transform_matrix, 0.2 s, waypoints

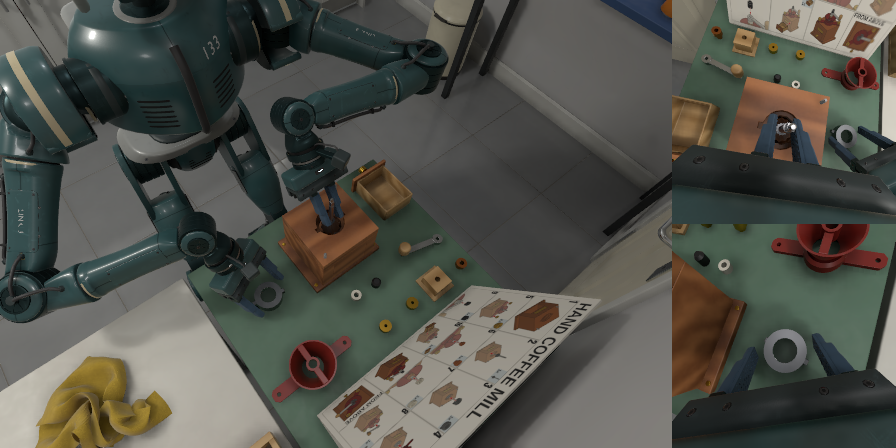R 437 -55 28, 47 29 -84, 52 -85 0, 76. L 413 118 144, 56 3 -83, 5 -100 0, 20. Base. Camera 731 -138 849, -37 31 -87, 58 81 4
right matrix: 0.713 0.523 0.467 0.437 0.436 -0.852 0.289 -0.055 0.549 -0.003 -0.836 0.028; gripper: 0.076
left matrix: 0.824 0.052 0.564 0.413 0.043 -0.999 0.029 0.118 0.564 0.001 -0.826 0.144; gripper: 0.020
base: 0.000 0.000 0.000

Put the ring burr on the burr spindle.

right matrix: 0.713 0.523 0.468 0.437 0.436 -0.852 0.289 -0.055 0.550 -0.002 -0.835 0.028; gripper: 0.036
left matrix: 0.824 0.052 0.564 0.413 0.043 -0.999 0.029 0.118 0.564 0.000 -0.826 0.144
